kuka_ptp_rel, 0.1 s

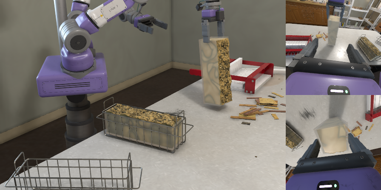R joints -15 56 -29 41 0 84 54, 620 -199 319, 4 -8 -100, 83 56 -1, 90. L joints 2 14 -6 144 113 51 6, 421 51 332, 60 -76 -25, -79 -61 -7, 94. Torso joints 222. Camera 123 -1645 629, 12 93 -35, 99 -14 -4

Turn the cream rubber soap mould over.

R: PTP_REL {A1 -0.23, A2 0.16, A3 0.51, A4 0.24, A5 -1.56, A6 -2.85, A7 -5.42}
R: GRIP(80.2)
L: PTP_REL {A1 0.04, A2 -0.01, A3 -0.02, A4 0.00, A5 -0.07, A6 0.04, A7 0.03}
